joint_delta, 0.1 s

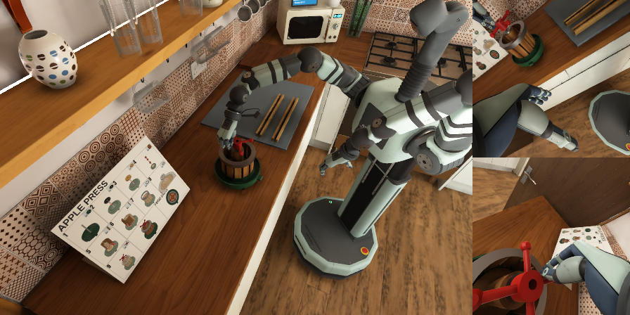R joints 128 2 -10 61 -39 -30 -12, 663 -157 198, 0 2 -100, 79 61 1, 0, tips 13 34 105, 14 43 105, 5 36 61, -8 34 54. L joints 168 3 29 139 1 -17 1, 304 55 161, -40 5 -92, -80 47 37, 81, tips 13 10 103, 18 -89 104, 3 -89 105, -11 -90 102. Torso joints 783. Base. Camera 873 524 941, -22 -62 -75, -94 34 -1

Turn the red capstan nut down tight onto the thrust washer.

R509530480514481498474500t500507498i501495498m500500499r500500498 L501500501501500501501500 B500500500
